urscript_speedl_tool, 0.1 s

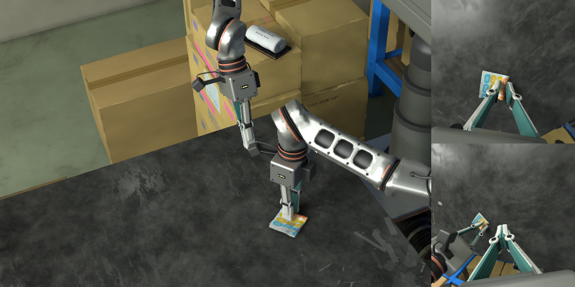R -5 1106 1170, 14 93 -35, -37 38 85, 0. L 82 1209 1041, -3 100 -4, 54 5 84, 16. Camera 1227, -5 69 73, 100 8 0

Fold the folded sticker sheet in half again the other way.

speedl(in_tool([0.000, 0.000, 0.000, 0.00, 0.00, 0.00]), a=5) # right
rq_move(254) # right
speedl(in_tool([0.006, 0.011, 0.001, 0.00, 0.00, 0.00]), a=5) # left
rq_move(226) # left
